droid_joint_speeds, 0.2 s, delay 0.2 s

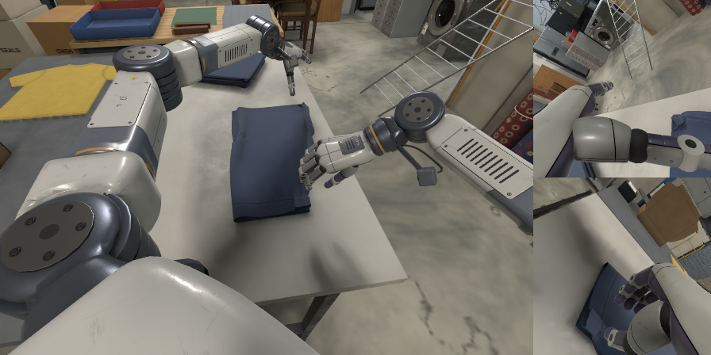R joints 81 0 -82 69 124 -72 -83, 444 191 107, -5 28 -96, -77 60 21, 32, tips 15 23 124, 21 70 126, 4 71 125, -12 71 122, -28 73 109. L joints 89 54 -92 54 83 -37 -7, 755 520 132, 25 22 -94, -97 14 -22, 96, tips 97 20 83, 25 -133 108, 4 -140 114, -16 -133 108, -35 -118 92. Torso joints 609. Base. Head 41 49. Camera 109 52 518, 50 44 -75, 66 -75 0

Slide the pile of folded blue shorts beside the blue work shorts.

[-0.02, 0.00, -0.01, 0.00, -0.01, 0.01, -0.02, 0.66, 0.000, 0.000, 0.000, 0.000, 0.000, 0.000, 0.000, 0.000, 0.000, 0.000, 0.000, 0.000, 0.000, 0.000, 0.000, -0.05, 0.28, -0.07, 0.18, 0.04, 0.30, 0.54, 0.00, 0.011, -0.009, -0.015, 0.000, 0.000, 0.000, 0.000, 0.000, 0.000, 0.000, 0.000, 0.000, 0.000, 0.000, 0.000, 0.015, 0.000, 0.000, 0.00, 0.00, 0.00]
